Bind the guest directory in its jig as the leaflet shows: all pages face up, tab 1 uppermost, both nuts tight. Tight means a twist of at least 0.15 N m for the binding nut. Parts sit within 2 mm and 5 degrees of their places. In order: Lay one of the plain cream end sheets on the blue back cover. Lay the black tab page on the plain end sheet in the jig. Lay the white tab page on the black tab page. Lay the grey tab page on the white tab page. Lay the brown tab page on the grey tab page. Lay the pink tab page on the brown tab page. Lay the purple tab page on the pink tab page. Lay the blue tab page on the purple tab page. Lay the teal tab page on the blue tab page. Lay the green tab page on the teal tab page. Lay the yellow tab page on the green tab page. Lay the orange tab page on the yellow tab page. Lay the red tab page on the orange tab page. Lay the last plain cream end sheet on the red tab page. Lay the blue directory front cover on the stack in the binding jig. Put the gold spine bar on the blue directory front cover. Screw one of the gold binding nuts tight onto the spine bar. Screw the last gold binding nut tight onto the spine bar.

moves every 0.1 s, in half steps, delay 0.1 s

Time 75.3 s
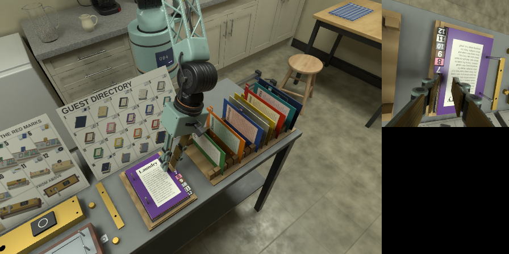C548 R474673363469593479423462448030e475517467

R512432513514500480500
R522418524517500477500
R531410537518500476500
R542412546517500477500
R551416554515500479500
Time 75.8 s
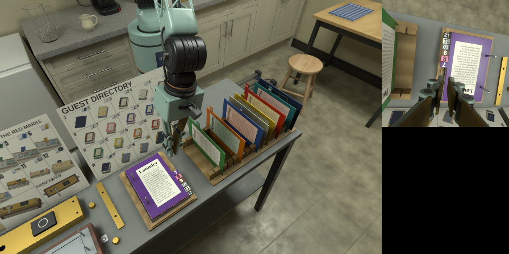C548 R478655368484598489419480445010e468507473

R556420558515500479500
R567440560514500483500
R578462563512500489500
R589480565508500494500
R591494566
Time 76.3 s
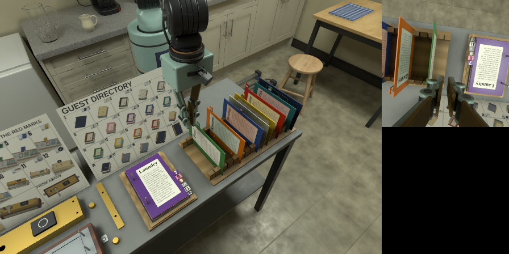C548 R493638381498600497417497444010e468495484

R592500565
R592502565
R593498563
R593500563
R592500562
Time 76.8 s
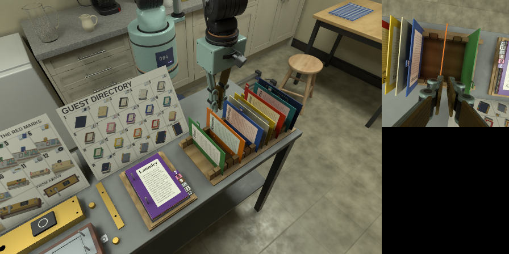C548 R520636400499600499417499444010e481490494

R584506558
R559526542
R532548522
R510560506
R503556503
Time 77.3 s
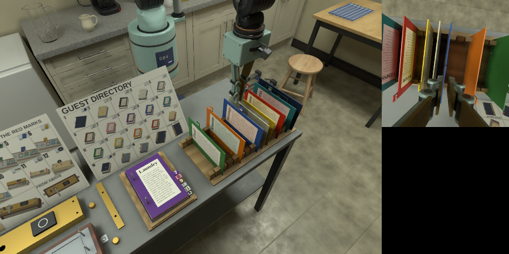C548 R538639413499600499417498444010e491490499

R500546500
R500538500
R500520500
hold
R499500502
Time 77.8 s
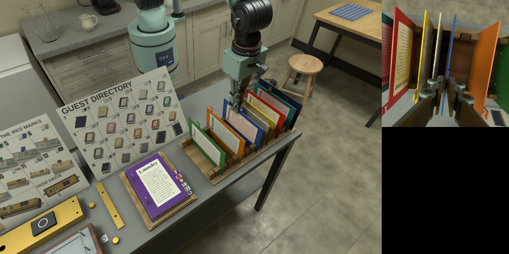C548 R538652413500600500417500444010e494495494

hold
hold
hold
R500500500500500500490
hold
hold
